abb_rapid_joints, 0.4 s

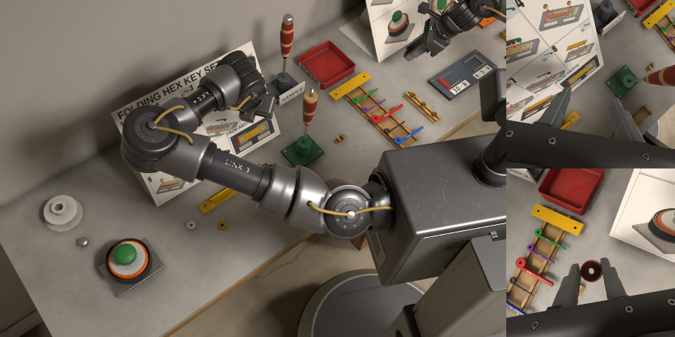R joints 85 31 -88 76 -60 5 -108, 664 -161 131, 23 44 -87, 90 -44 1, 30. L joints 128 65 -122 133 -63 -1 -51, 457 348 235, 35 -19 -92, -46 -89 0, 56. Torso joints 715. Camera -362 518 1359, 50 -10 -86, -19 -98 0
T_ROB_R: MoveAbsJ [84.7,30.6,-88.0,76.0,-59.8,4.9,-108.5], vmax, fine, tool0;
T_ROB_R: g_MoveTo 30.2;
T_ROB_L: MoveAbsJ [128.5,65.1,-122.3,132.8,-63.3,-0.9,-51.2], vmax, fine, tool0;
T_ROB_L: g_MoveTo 55.8;
Set_torso [714.8];

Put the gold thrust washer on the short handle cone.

T_ROB_R: MoveAbsJ [88.5,26.9,-84.7,88.5,-65.1,1.9,-97.2], vmax, fine, tool0;
T_ROB_R: g_MoveTo 0.0;
T_ROB_L: MoveAbsJ [123.5,64.4,-125.8,135.7,-70.4,-12.2,-20.0], vmax, fine, tool0;
T_ROB_L: g_MoveTo 48.9;
